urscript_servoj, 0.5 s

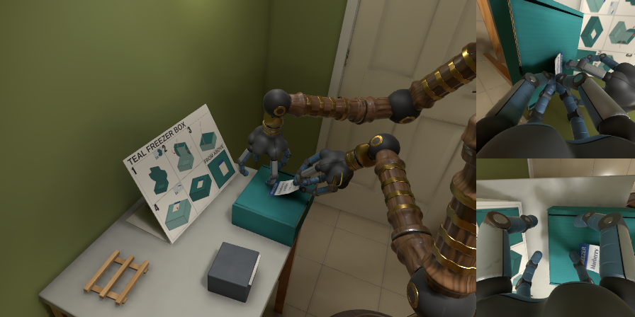R joints 20 33 -72 89 22 -97 -98, 636 13 937, 15 -7 -99, -86 48 -17, 100, tips 0 -60 179, 60 0 178, 0 59 179, -60 0 179. L joints -36 -12 -16 114 -47 -85 -68, 483 13 966, 68 24 -69, 22 83 51, 3, tips 0 11 179, 11 -1 179, -1 -11 179, -12 0 180. Torso joints 578. Base. Camera 77 799 1671, 53 -62 -59, -74 -67 4
servoj([0.3407, 0.5732, -1.2494, 1.5512, 0.3783, -1.6944, -1.7156]) # right
rq_move(125) # right
set_thumb([0.000, -0.060, 0.179]) # right
set_index([0.060, 0.000, 0.178]) # right
set_middle([0.000, 0.059, 0.179]) # right
set_ring([-0.060, 0.000, 0.179]) # right
servoj([-0.6238, -0.2131, -0.2773, 1.9980, -0.8134, -1.4793, -1.1804]) # left
rq_move(252) # left
set_thumb([0.000, 0.011, 0.179]) # left
set_index([0.011, -0.001, 0.179]) # left
set_middle([-0.001, -0.011, 0.179]) # left
set_ring([-0.012, 0.000, 0.180]) # left
set_torso([0.578])
set_base([0.000, 0.000, 0.0000])

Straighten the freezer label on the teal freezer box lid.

servoj([0.3394, 0.5706, -1.2578, 1.5481, 0.3612, -1.6878, -1.7081]) # right
rq_move(117) # right
set_thumb([0.000, -0.061, 0.179]) # right
set_index([0.059, 0.000, 0.179]) # right
set_middle([-0.002, 0.065, 0.180]) # right
servoj([-0.6281, -0.2136, -0.2799, 2.0056, -0.8355, -1.4827, -1.1813]) # left
rq_move(255) # left
set_thumb([0.000, 0.004, 0.175]) # left
set_index([0.001, -0.001, 0.173]) # left
set_middle([-0.001, -0.003, 0.174]) # left
set_ring([-0.003, -0.001, 0.175]) # left
set_base([0.000, 0.000, 0.0002])
